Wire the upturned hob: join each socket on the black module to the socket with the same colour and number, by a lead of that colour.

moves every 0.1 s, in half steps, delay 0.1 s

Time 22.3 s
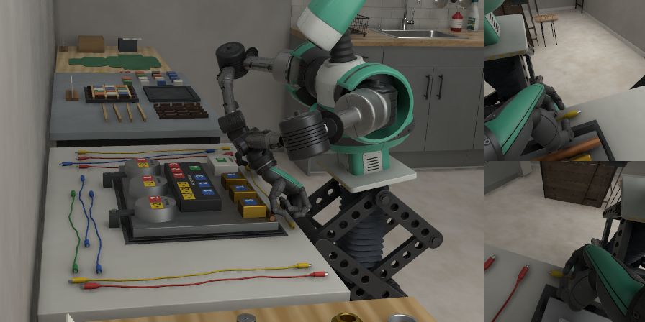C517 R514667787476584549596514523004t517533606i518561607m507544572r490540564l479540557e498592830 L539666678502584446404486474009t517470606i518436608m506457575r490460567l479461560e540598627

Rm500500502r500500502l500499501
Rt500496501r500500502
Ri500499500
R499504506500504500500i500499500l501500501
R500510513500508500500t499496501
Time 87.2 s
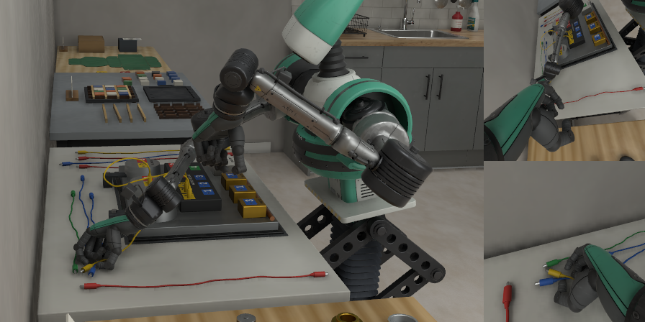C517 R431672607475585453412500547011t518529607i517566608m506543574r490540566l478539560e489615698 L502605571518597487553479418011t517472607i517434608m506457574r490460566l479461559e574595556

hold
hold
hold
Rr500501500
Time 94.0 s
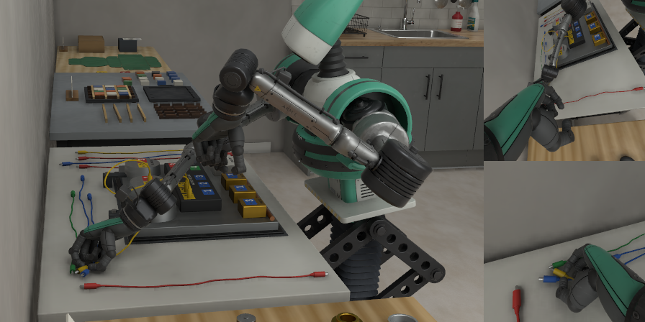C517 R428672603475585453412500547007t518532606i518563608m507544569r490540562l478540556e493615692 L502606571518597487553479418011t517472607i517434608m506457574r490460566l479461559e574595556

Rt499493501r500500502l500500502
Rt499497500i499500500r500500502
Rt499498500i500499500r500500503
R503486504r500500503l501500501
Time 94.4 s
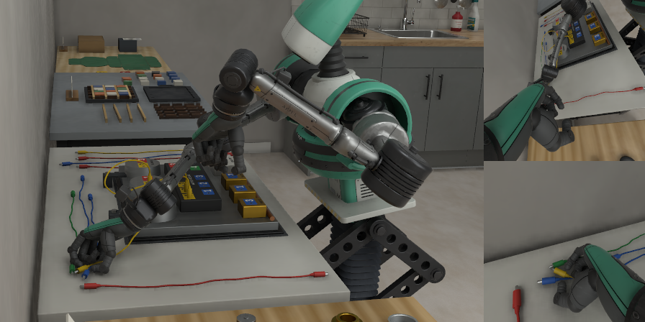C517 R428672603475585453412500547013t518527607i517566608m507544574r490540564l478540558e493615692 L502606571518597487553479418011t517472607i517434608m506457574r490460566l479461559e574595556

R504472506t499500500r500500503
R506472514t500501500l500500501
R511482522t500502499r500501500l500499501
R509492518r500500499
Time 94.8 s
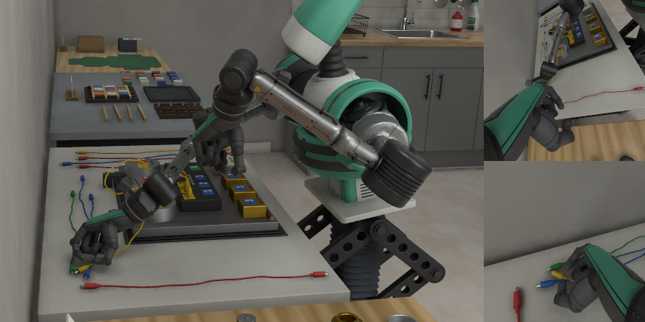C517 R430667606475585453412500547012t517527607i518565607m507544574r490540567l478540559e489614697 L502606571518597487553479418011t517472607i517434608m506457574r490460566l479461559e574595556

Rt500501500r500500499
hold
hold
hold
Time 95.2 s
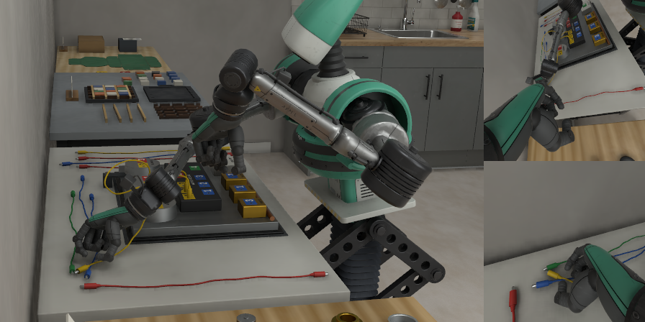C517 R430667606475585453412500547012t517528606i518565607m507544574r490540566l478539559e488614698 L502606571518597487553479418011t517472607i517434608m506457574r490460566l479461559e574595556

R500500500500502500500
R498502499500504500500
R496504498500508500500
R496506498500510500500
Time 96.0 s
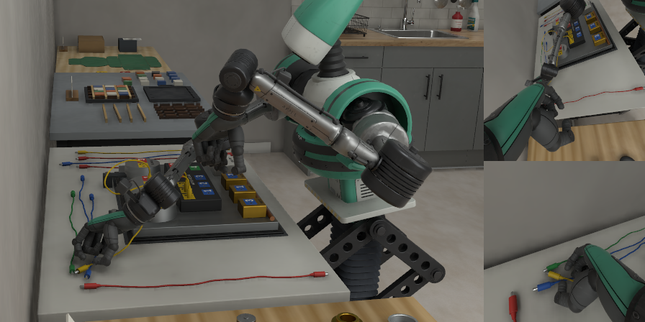C517 R429669606471585456416500555012t517528607i518565607m507544574r490540566l478539559e492614692 L502606571518597487553479418011t517472607i517434608m506457574r490460566l479461559e574595556

R498508499
R500510500
R501510503
R502510501
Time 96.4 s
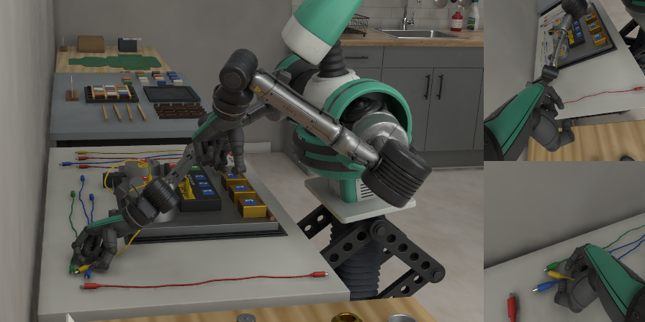C517 R429671606470585456417500556012t517528607i518565607m507544574r490540566l478539559e494615691 L502606571518597487553479418011t517472607i517434608m506457574r490460566l479461559e574595556

R500510500
R500512500
R500498500
hold
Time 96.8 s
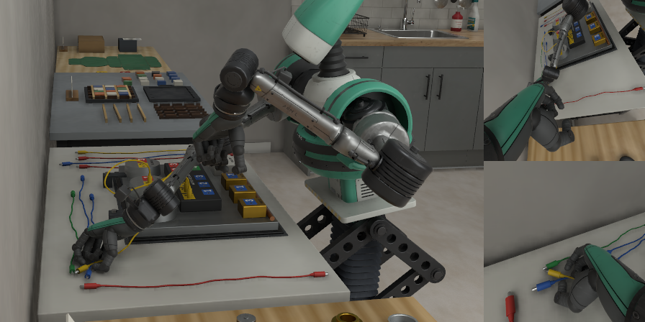C517 R429672606470585457417500556011t517528606i518565607m507544574r490540566l478539559e494615690 L502605571518597487553479418011t517472607i517434608m506457574r490460566l479461559e574595556

hold
hold
hold
hold
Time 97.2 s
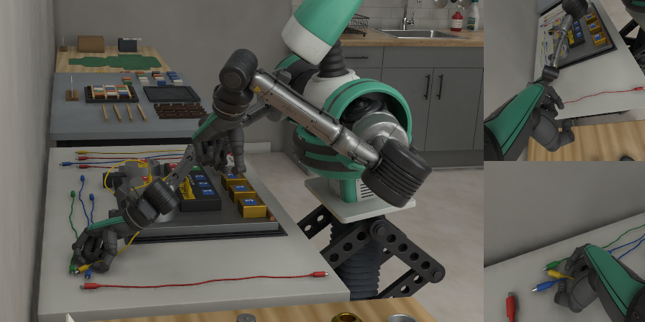C517 R429672606470585456417500556011t517528607i518565607m507544574r490540566l478539559e494615691 L502606571518597487553479418011t517472607i517434608m506457574r490460566l479461559e574595556

R496496494r500501501
R494492490
R495492488
R493494492
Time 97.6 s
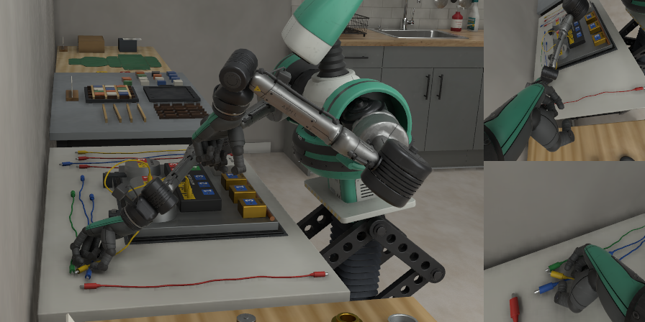C517 R428671604471585456417500556011t517528607i518565607m507544574r490541567l478539559e496614688 L502606571518597487553479418011t517472607i517434608m506457574r490460566l479461559e574595556

R496498496r500500499
R498502499
hold
hold
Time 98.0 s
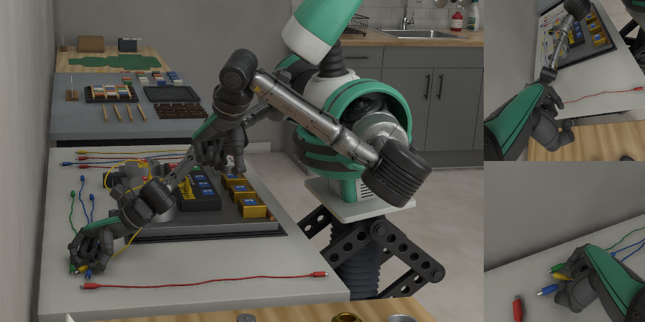C517 R427671603471585456417500556011t517528607i518565607m507544574r490541566l478539559e498614686 L502606571518597487553479418011t517472607i517434608m506457574r490460566l479461559e574595556

hold
hold
hold
Rt501500500
hold
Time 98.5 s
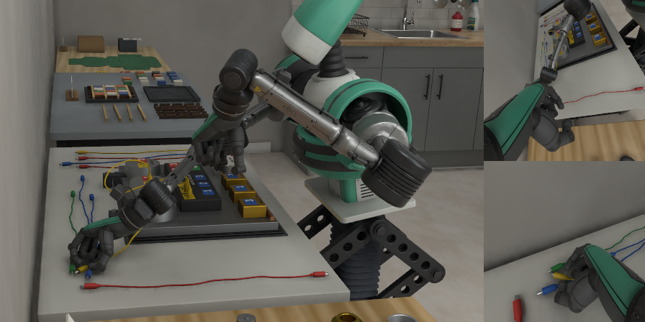C517 R427671603470585456417500556011t517528606i518565607m507544574r490541566l478539559e498614686 L502606571518597487553479418011t517472607i517434608m506457574r490460566l479461559e574595556

hold
hold
hold
hold
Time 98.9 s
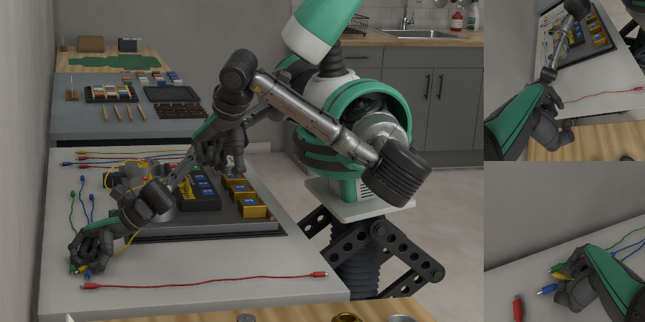C517 R427671603470585456417500556011t518528606i518565607m507544574r490541566l478539559e498614686 L502606571518597487553479418011t517472607i517434608m506457574r490460566l479461559e574595556

hold
R500498500500498500500
R499490502500494500500
R500480504500488500500
R502480510500486500500
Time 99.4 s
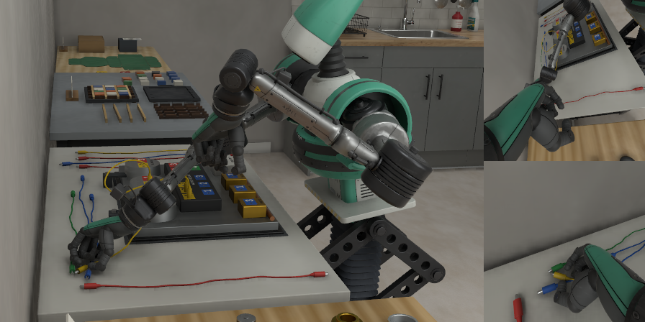C517 R427670603472585455415500553011t518528606i518565607m507544574r490541566l478539559e494614690 L502606571518597487553479418011t517472607i517434608m506457574r490460566l479461559e574595556

R504484513497486501500t499500500
hold
R501496503500498500500
hold
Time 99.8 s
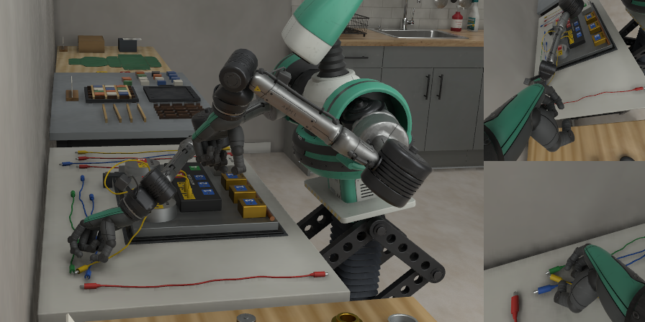C517 R428667605475584452412500547011t517528606i518565607m507544574r490541566l478539559e489614696 L502606571518597487553479418011t517472607i517434608m506457574r490460566l479461559e574595556

hold
R502482501 L488490505
R501460503500498500500 L473480513
R500430509501496498500e474468525 L444478526502498501500
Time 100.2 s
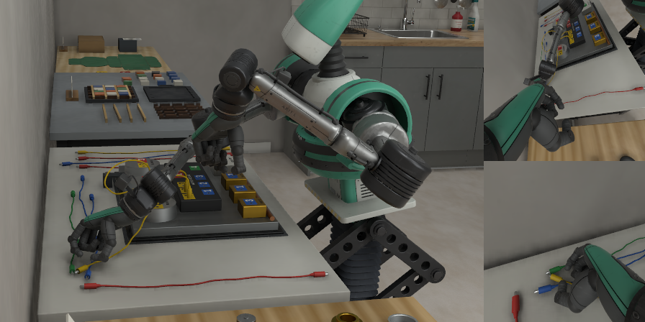C517 R428664605475585453412500547011t517528606i518565607m507544574r490541566l478539559e488613697 L500604572518598487553479418011t517472607i517434608m506457574r490460566l479461559e570596556

R503404517499492497500e464456540 L417482536503494499500e408504514
R505386530500482496500e455444562 L395490543504488500500e401496522
R507378544501474494500e454444582 L386498548506482501500e405496528
R511384562501468494500e457452597 L384510551508482502500
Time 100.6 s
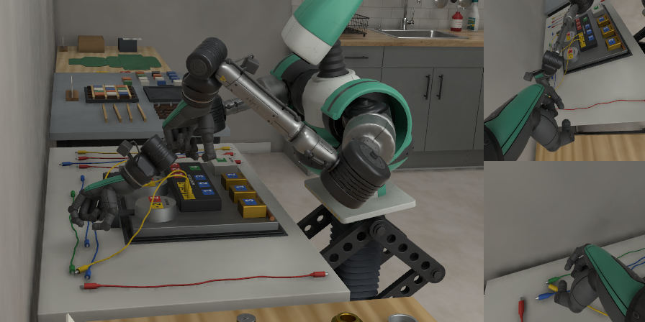C517 R429644610481585451408502539011t517528606i518565607m507544574r490541566l478539559e479602709 L482601579519598492558482421011t517472607i517434608m506457574r490460566l479461559e549597560

R515392577502466492500 L385520549508482502500
R516404591504464493500 L387532546507480504500
R521416600504464493500 L390544545509480505500
R521428609504464493500e496480619 L398558542509480505500
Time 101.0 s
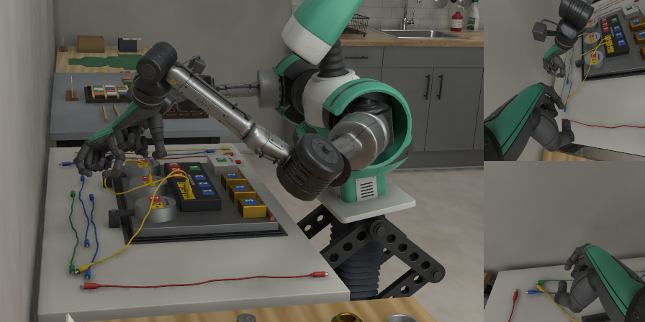C517 R432623627497587450401506515011t517528606i518565607m507544574r490541566l478539559e474596733 L458607590519598500569487429011t517472607i517434608m506457574r490460566l479461559e532598569

R522438616504464493500e506482620 L405572537509480505500
R524448620505464494500 L417590532506480505500
R525454623505464494500 L427600528508480506500
R524464624505466494500 L442612522508482506500
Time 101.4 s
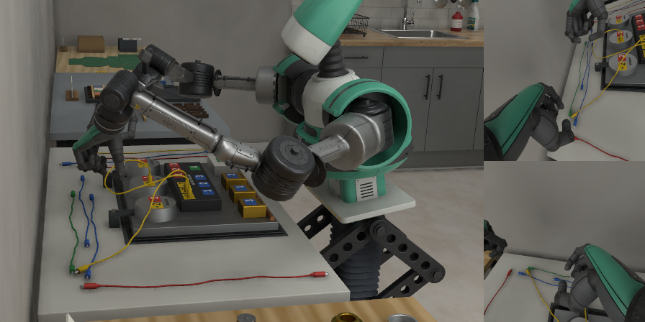C517 R437610651513588454401510490011t517528606i518565607m507544574r490541566l478539559e477594757 L438623598517598508578492438011t517472607i517434608m506457574r490460566l479461559e524604576

R523470626505466494500 L456620516508482506500
R525476627505464494500 L469624509508482506500
R525480627507464495500e552496587 L477624506506482505500
R524484629507464495500 L487612503505488503500
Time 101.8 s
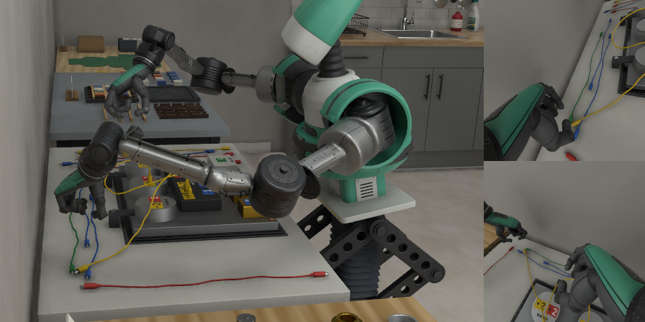C517 R443605678527589463407515467011t517528606i518565607m507544574r490541566l478539559e487594777 L429648602512598516586498449011t517472607i517434608m506457574r490460566l479461559e525615580

R524484629507464495500 L496592500504492502500
R526490630507464495500 L498566499501496503500
R524494629508464497500 L500542500
R523498631508464497500 L500518500
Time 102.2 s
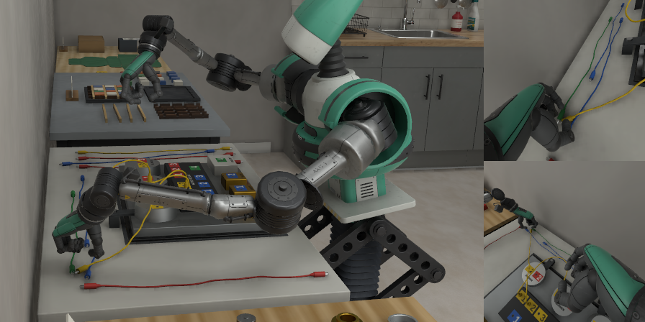C517 R449602706538589476419519445011t517528606i518565607m507544574r490541566l478539559e499594791 L428665602510598518588500453011t517472607i517434608m506457574r490460566l479461559e526621582

R525500632508466497500 L501506498
R526504630508466497500
R524506624508466497500
R522510612507474499500
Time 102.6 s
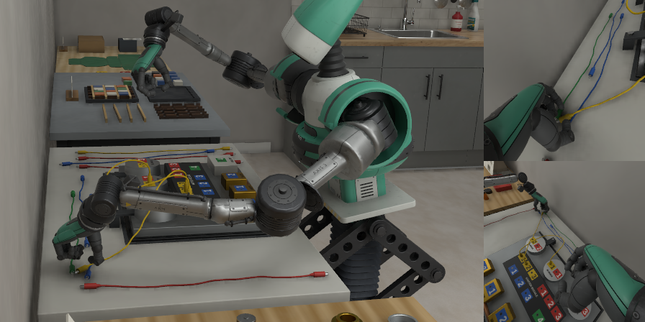C517 R454602733543590490435524428011t517528606i518565607m507544574r490541566l478539559e510593799 L428667602510598518588500453011t517472607i517434608m506457574r490460566l479461559e526622582

R517514594504486500500
R513516567503494499500
R507514539
R503510517
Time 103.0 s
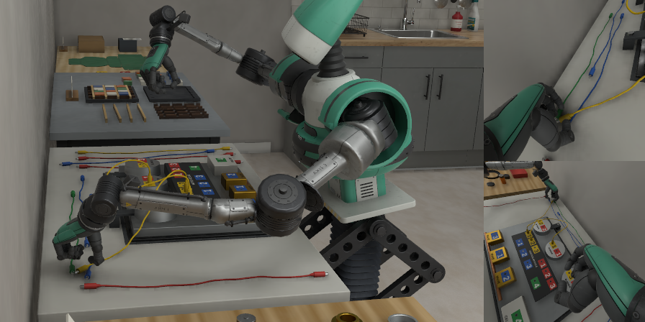C517 R457605751544590497442526423011t517528606i518565607m507544574r490541566l478539559e518591803 L428667602510598518588500453011t517472607i517434608m506457574r490460566l479461559e526622582

hold
hold
hold
L496498498494500504500
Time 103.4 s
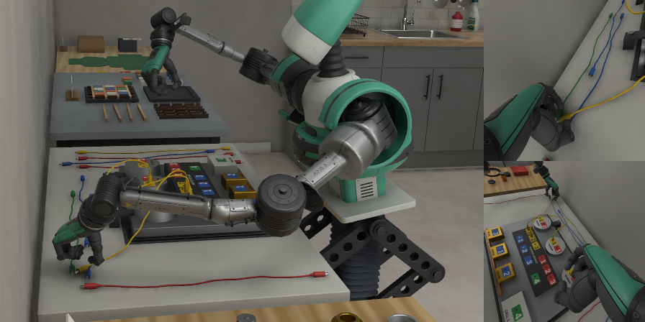C517 R458606752544590497442526423011t517528606i518565607m507544574r490541566l478539559e518591803 L428667602510598518588500453011t517472607i517434608m506457574r490460566l479461559e526622582

L495496497487500507500
L495496497472502515500
L494498499461504523500
L496498500459504524500
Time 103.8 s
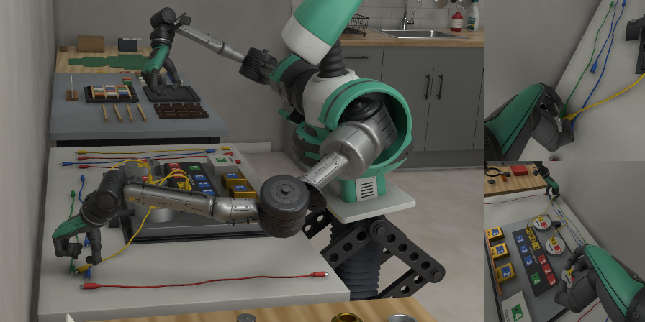C517 R458606752544590497442526423011t517528606i518565607m507544574r490541566l478539559e518591803 L426667601500600500587500451011t517472607i517434608m506457574r490460566l479461559e529622579

L497498501462504521500
L497500501471504517500
L497500501483502512500
L498500499
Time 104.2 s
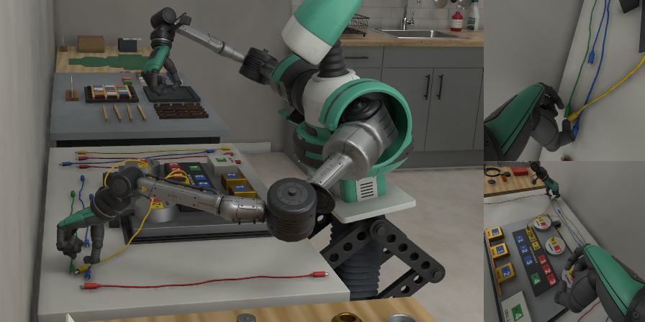C517 R458606752544590497442526423011t517528606i518565607m507544574r490541566l478539559e518591803 L425666600487597479586500449011t517472607i517434608m506457574r490460566l479461559e532622577

hold
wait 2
L501500503
L504502504
L506504505498502499500
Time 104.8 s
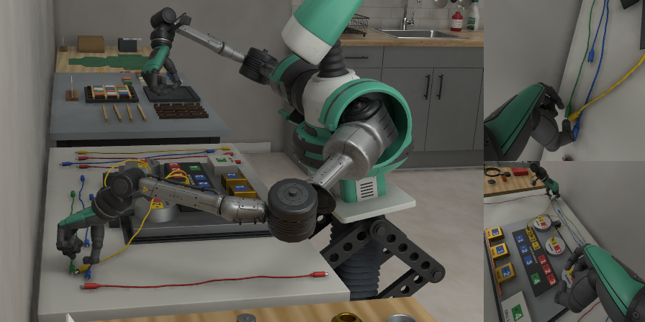C517 R458606752544590497442526423011t517528606i518565607m507544574r490541566l478539559e518591803 L425666600487597478586500449011t517472607i517434608m506457574r490460566l479461559e532622577

L508502506
L507502508500502500500
L507502508500502500500
L505504507500502500500
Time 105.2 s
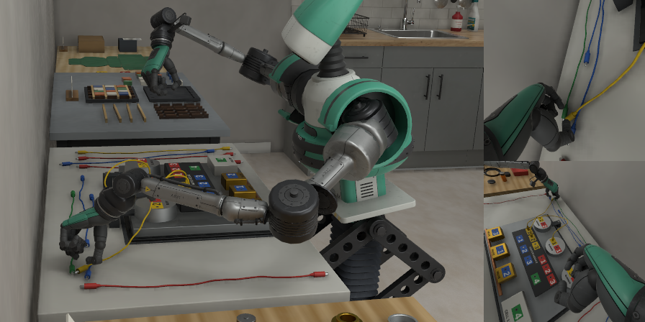C517 R458606752544590497442526423011t517528606i518565607m507544574r490541566l478539559e518591803 L426667602487597478585500448011t517472607i517434608m506457574r490460566l479461559e533623576

L508504506500502500500
L508504506500502500500
L507502508500502500500
L505504507
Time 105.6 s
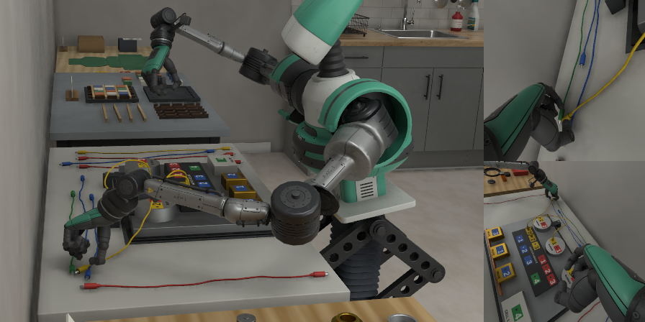C517 R458606752544590497442526423011t517528606i518565607m507544574r490541566l478539559e518591803 L428668603486597478585500447011t517472607i517434608m506457574r490460566l479461559e534623576

L504508502
L500510500
L498510499
L500510500
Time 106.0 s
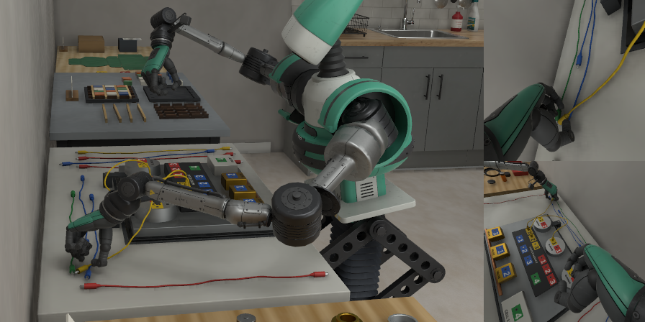C517 R458606752544590497442526423011t517528606i518565607m507544574r490541566l478539559e518591803 L428670604486597478584500446011t517472607i517434608m506457574r490460566l479461559e534624576

L500510500
L500510500
L500510500
L502510501
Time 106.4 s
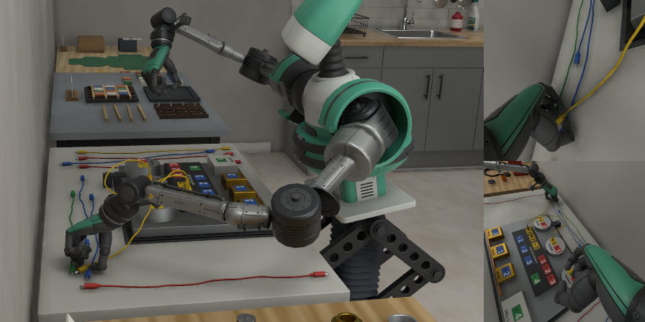C517 R458606752544590497442526423011t517528606i518565607m507544574r490541566l478539559e518591803 L428672604486597478584500446011t517472607i517434608m506457574r490460566l479461559e534625577

L502512501
L500500500
Li500500501
hold
